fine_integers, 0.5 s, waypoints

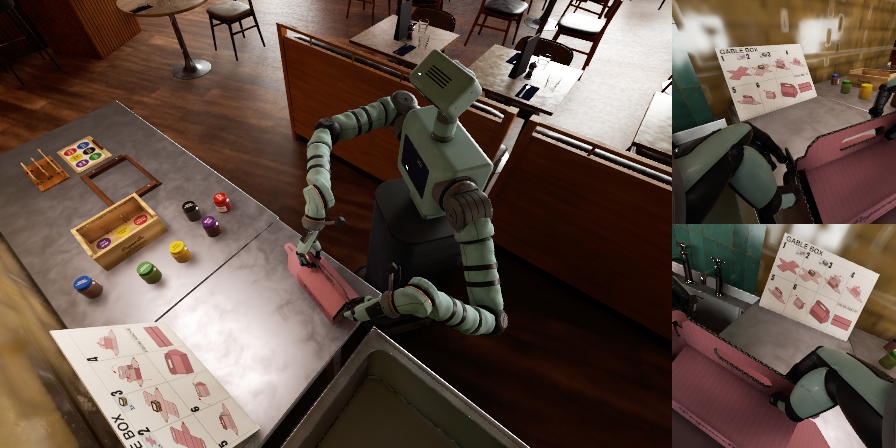R 467 228 1128, -24 30 -92, 91 40 -11, 0, tips 13 35 102, 15 45 103, 4 46 104. L 402 376 1126, 26 -59 -77, -91 -41 0, 5, tips 14 -26 91, 15 -52 91, 5 -36 63. Base. Camera 521 704 1953, -14 -58 -80, -97 25 -1
46691,22815,112774,-15298,-22963,-1656,0,1299,3456,10226,1464,4495,10341,359,4628,10360,40157,37599,112598,22214,-14356,8064,535,1438,-2624,9061,1487,-5196,9138,525,-3641,6272,0,0,0

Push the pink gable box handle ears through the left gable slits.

46684,22810,112394,-15320,-22927,-1522,0,1828,5955,8827,1691,3055,9628,368,4013,10127,40880,36072,112756,22205,-14360,8063,543,1483,-2650,9056,1521,-5210,9139,485,-3696,6269,2,6,-2
